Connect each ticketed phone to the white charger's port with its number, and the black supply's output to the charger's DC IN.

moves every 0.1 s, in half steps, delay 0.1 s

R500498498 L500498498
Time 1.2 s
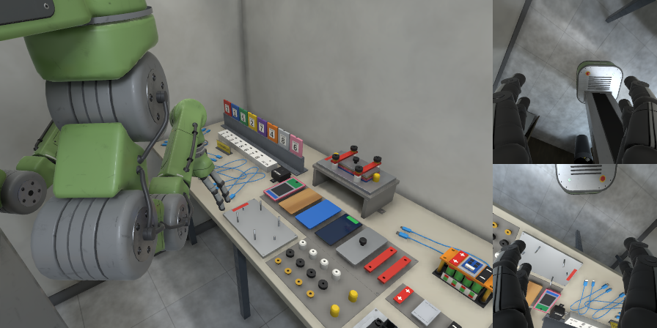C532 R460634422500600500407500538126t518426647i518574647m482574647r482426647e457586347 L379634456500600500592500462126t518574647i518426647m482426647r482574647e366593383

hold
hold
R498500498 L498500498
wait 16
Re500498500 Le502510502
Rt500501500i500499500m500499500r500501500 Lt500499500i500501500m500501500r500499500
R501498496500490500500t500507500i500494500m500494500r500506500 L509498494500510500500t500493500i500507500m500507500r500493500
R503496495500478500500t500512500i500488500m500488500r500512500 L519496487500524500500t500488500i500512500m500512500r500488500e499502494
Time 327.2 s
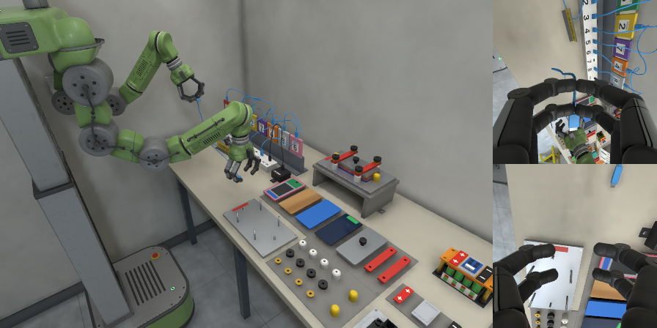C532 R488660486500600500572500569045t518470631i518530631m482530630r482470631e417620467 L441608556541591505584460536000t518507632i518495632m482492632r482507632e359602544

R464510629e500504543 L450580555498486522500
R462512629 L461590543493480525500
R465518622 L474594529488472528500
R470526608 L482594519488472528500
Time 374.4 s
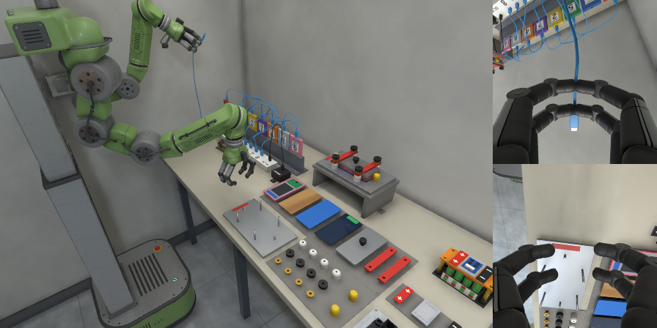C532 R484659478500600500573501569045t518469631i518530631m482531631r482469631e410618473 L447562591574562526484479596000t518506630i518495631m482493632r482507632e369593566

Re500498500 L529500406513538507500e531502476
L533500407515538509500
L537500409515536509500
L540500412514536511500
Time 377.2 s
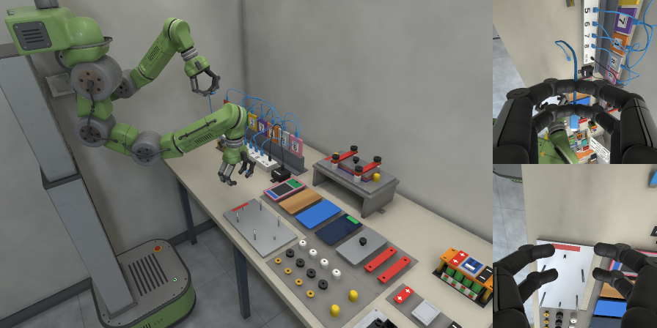C532 R484659478500600500573501569045t518469631i518530631m482531631r482469631e410619473 L459597539539592496583466544000t518506630i518495631m482493632r482507632e375585548

R498500510 L423542578513510495500
R494502531 L425550577512506500500
R490506559 L428558573509500506500
R486514591 L433564570506496509500
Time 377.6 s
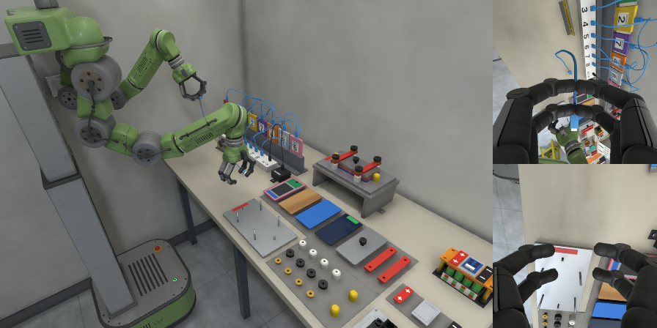C532 R483660482499600500573501569045t518469631i518530631m482531631r482469631e410619474 L444607555543590501584460537000t518506630i518495631m482493632r482507632e360598553

R483518617 L438570567504492513500
R482522629 L448580557500486520500
R484520631502500498500 L459588543497478526500
R483520627 L472596529492472531500
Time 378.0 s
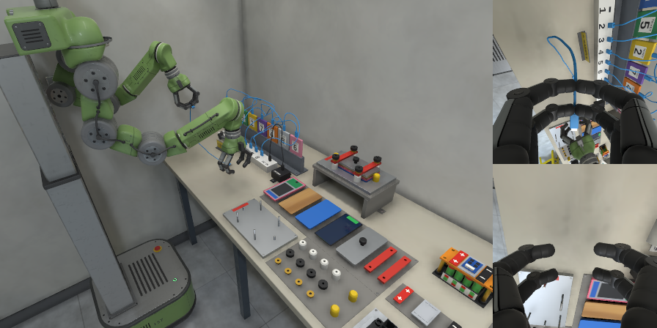C532 R481664506500600499573501568045t518469631i518530631m482531631r482469631e411622479 L432622567533594504585469543000t518506630i518495631m482493632r482507632e349605555

R483518617 L482594521490470531500
R486514589e509504524 L489574512493476525500e527526507
R490508559e505498515 L492550509494484517500e521522506
R494502529e504496511 L493522503
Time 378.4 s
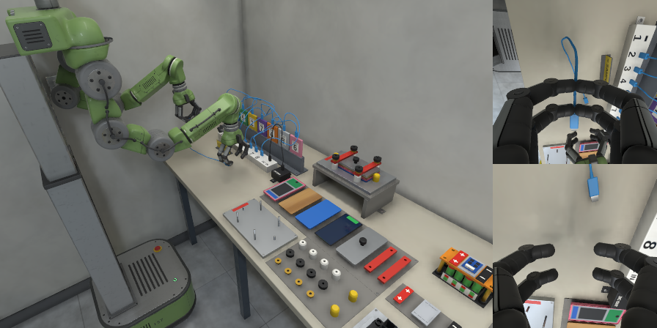C532 R478668527500600499573501568045t518469631i518530631m482531631r482469631e414624487 L429639571513599503580488559000t518506630i518495631m482493632r482507632e351609557

Re503498505
L496498497502500500500
hold
hold
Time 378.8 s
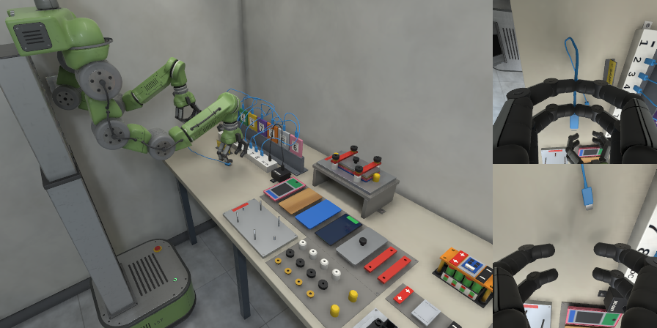C532 R477668530500600500573500568045t518469631i518530631m482531631r482469631e415623489 L428641572511599502579490561000t518506630i518495631m482493632r482507632e352610557

hold
L498500500
L498500500
hold
L498500500
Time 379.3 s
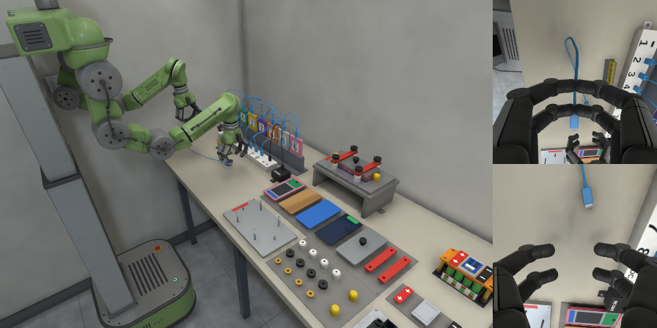C532 R478668530500600500573500568045t518469631i518530631m482531631r482469631e415623489 L428641572510599503579490561000t518506630i518495631m482493632r482507632e352610557

hold
hold
hold
R490492510500496500500 L491498502
R479484524500494500500 L484498507
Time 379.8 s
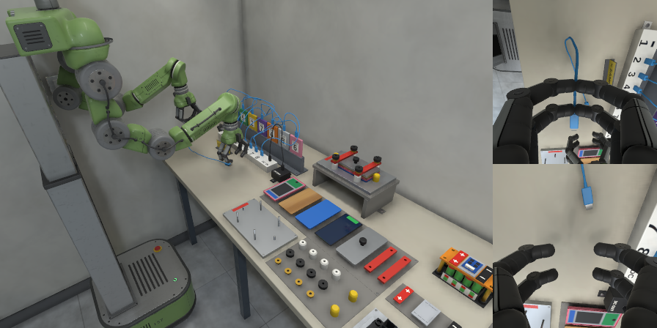C532 R478668530500600500573500569045t518469631i518530631m482531631r482469631e415623489 L428642572510599503579490561000t518506630i518495631m482493632r482507632e352610557

R462480545500488500500 L475498513
R449480563500482500500 L470498516
R440492574500478500500 L472500517
R440508576500480500500 L479500512
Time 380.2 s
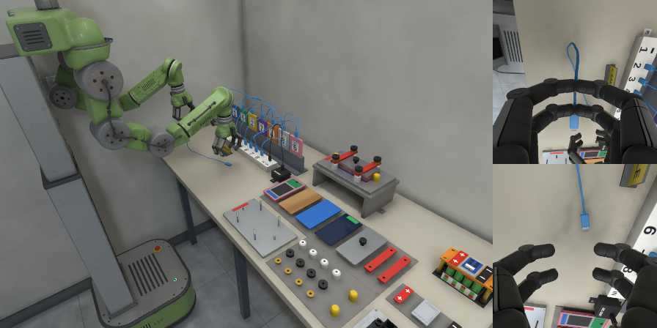C532 R470664540500600500566500576045t518469631i518530631m482531631r482469631e413622492 L424641575511599502579490561000t518506630i518495631m482493632r482507632e349610557

R450530563500484500500 L489500506
R464546548502486500500
R476550526
R487540512502496500500 L498498498
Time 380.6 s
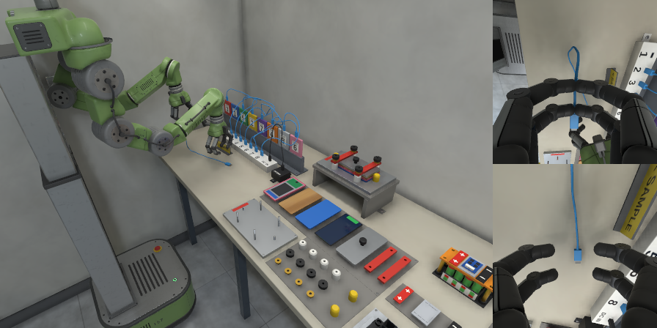C532 R461671552500600499557501583045t518469631i518530631m482531631r482469631e411624496 L422642576511599502579490561000t518506630i518495631m482493632r482507632e347610557

R495520503
R498506500
hold
hold
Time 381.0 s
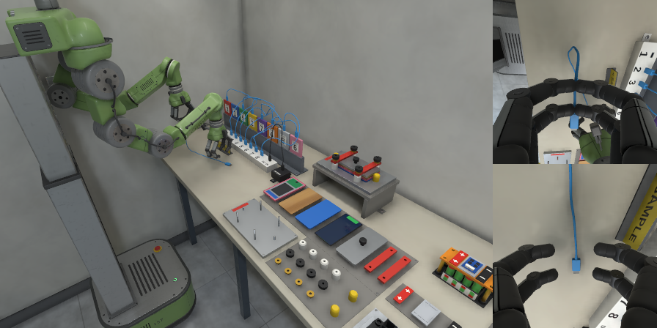C532 R460675553500600500556500583045t518469631i518530631m482531631r482469631e410626496 L422642576511599503579490561000t518506630i518495631m482493632r482507632e347610557

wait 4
R500502498t500504500i500494500m500494500r500506500
R500504498t500510500i500489500m500489500r500511500
R500506498t500513500i500488500m500488500r500512500
R498508500500502500500i500489500m500489500r500511500
